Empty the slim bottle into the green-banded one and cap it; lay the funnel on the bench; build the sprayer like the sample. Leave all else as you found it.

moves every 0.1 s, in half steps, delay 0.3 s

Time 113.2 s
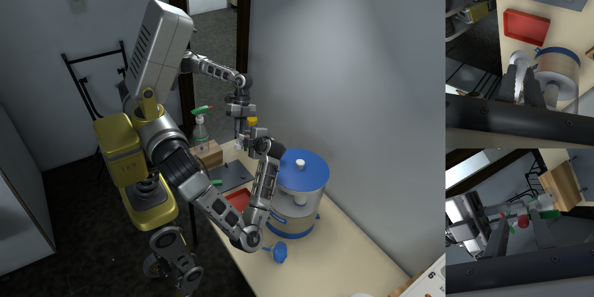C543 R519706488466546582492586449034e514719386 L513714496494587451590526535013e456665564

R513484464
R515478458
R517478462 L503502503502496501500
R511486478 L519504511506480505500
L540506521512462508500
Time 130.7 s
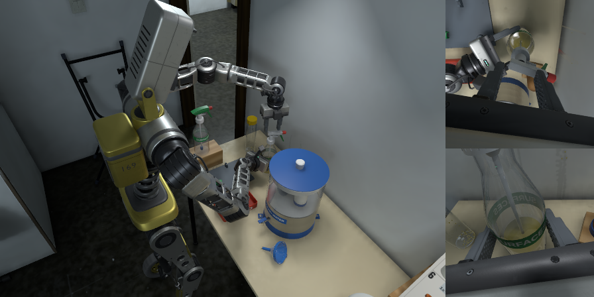C543 R552768524563539567573500431068e506726419 L550726522500600499592501540046e480661537

L500500500500402500500
L500500500500408500500e498486499
L500500500500418500500
L501506498500438500500
L501514498500458500500
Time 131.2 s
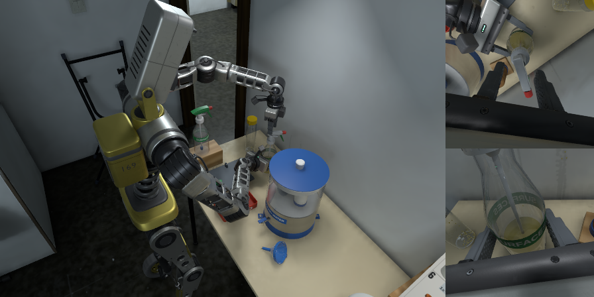C543 R552768524563539567573500431068e506726418 L550726522501600499526501596046e480659537

L500526500500478500500
L500532500
L500524500
L500508500500500500462
hold
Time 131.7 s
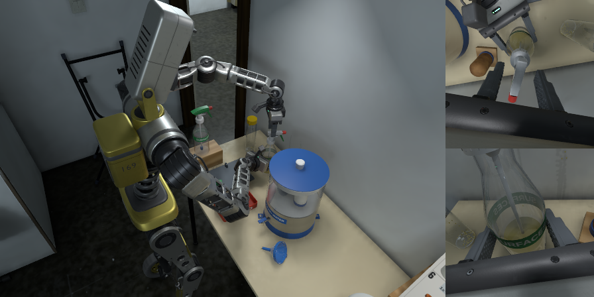C543 R552768524563539567573500431068e506726418 L550731522501600499492501600046e480661536

hold
L500500500
hold
hold
L500500500500520500500
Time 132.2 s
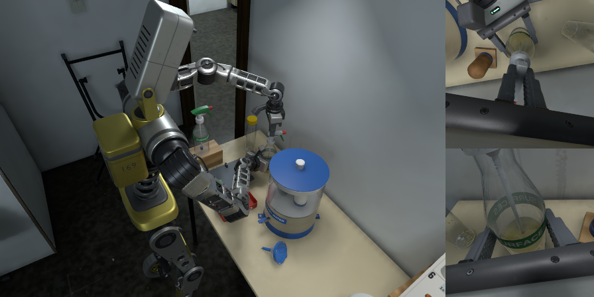C543 R552768524563539567573500431068e506726418 L550732522501600499492501600013e480662536

L500500500500540500500
L500500500500560500500
L500500500500578500500
L500500500500592500500
L500500500501600498500
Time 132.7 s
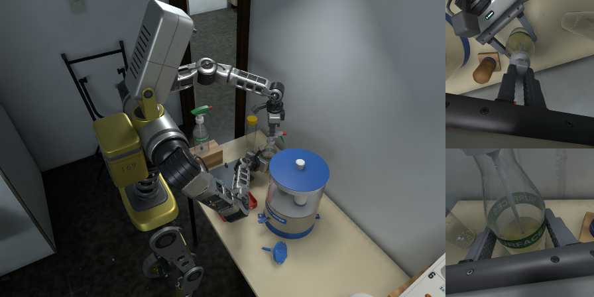C543 R552768524563539567573500431068e506726419 L550732522501600499519501598013e480662536

L500500500501602498500
L500500500500602500500
L500500500500602500500
L500500500500602500500
L500500500498600499500
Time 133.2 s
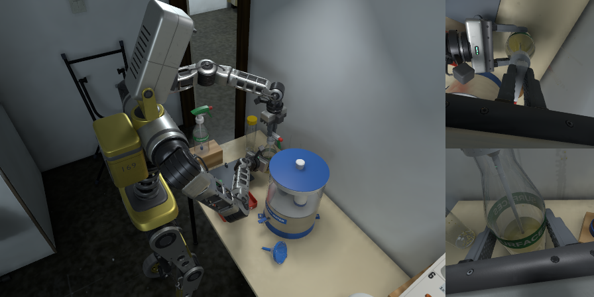C543 R552768524563539567573500431068e506726419 L550732522500600499593501538013e480664536

L500500500498596499500
L500500500500582500500
L500500500500564500500
L498500499500550500500
L498500499500542500500
